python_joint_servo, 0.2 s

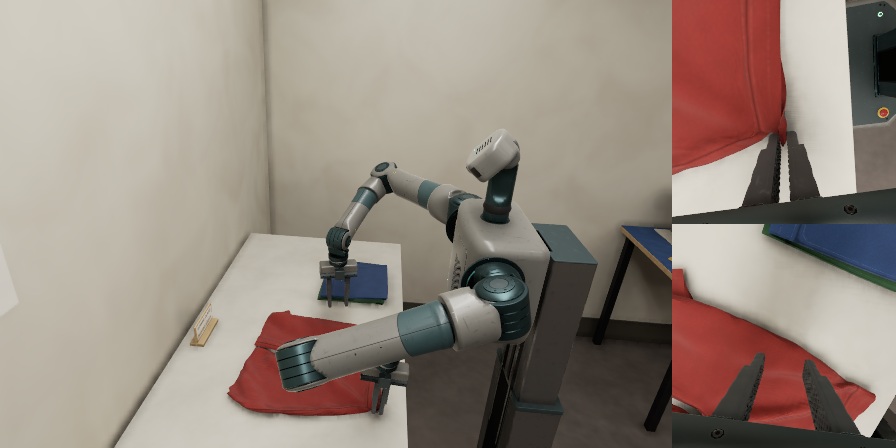R joints 89 60 -116 123 -105 68 -37, 459 -327 908, -2 0 -100, -97 -22 2, 48. L joints 75 14 -128 135 -134 77 43, 302 64 823, 8 0 -100, -100 0 -8, 10. Torso joints 808. Base. Camera 347 1053 1869, 8 -90 -42, -99 -10 3
right.servo_j([1.550, 1.049, -2.029, 2.149, -1.836, 1.188, -0.646])
right.gripper.move(0.048)
left.servo_j([1.311, 0.243, -2.230, 2.354, -2.344, 1.343, 0.748])
left.gripper.move(0.010)
torso.move(0.808)
base.move(0.000, 0.000, 0.000)

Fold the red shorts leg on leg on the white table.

right.servo_j([1.566, 1.007, -2.028, 1.995, -1.776, 1.150, -0.817])
left.servo_j([1.308, 0.243, -2.233, 2.349, -2.346, 1.339, 0.745])
left.gripper.move(0.006)
torso.move(0.810)
